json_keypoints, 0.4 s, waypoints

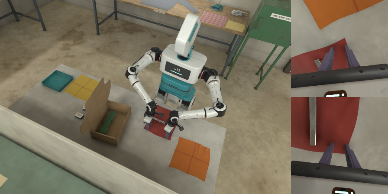R 495 -26 13, 0 0 -100, 100 7 0, 38. L 484 144 13, 0 0 -100, 99 -13 0, 38. Base. Camera 1275 281 1327, -59 -28 -75, -49 87 7
{"right": {"points": [494.6, -26.0, 133.3, 465.6, -27.7, 13.3, 523.7, -23.7, 13.3]}, "left": {"points": [483.8, 143.4, 133.3, 512.7, 140.2, 13.4, 455.4, 147.8, 13.3]}, "base": [0.0, 0.0, 0.000]}

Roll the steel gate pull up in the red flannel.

{"right": {"points": [494.4, -26.2, 132.3, 469.9, -27.6, 12.3, 519.2, -24.2, 12.3]}, "left": {"points": [484.1, 144.4, 132.4, 506.8, 141.9, 12.3, 461.4, 147.8, 12.4]}}
